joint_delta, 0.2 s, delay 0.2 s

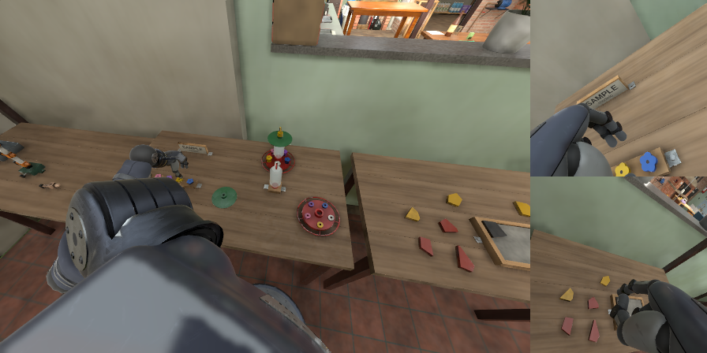R joints 76 55 -46 110 65 -97 42, 544 -278 1240, 0 0 -100, 100 0 0, 0, tips 33 78 94, 29 110 122, 5 40 64, -10 38 58, -22 37 54. L joints -39 30 55 106 44 -61 8, 241 646 915, 0 0 -100, -76 -65 0, 41, tips 15 -19 125, 24 -75 126, 6 -75 125, -10 -40 66, -21 -39 60. Torso joints 800. Base. Head 41 52. Camera 107 50 1505, 46 41 -79, 66 -75 0

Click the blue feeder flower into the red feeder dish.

Rt500500500i500500500m500500500r500500500l501500501 L515486471466484539485496t500498500i500503500m500502500r500500499l500501500 B500500500 E499500
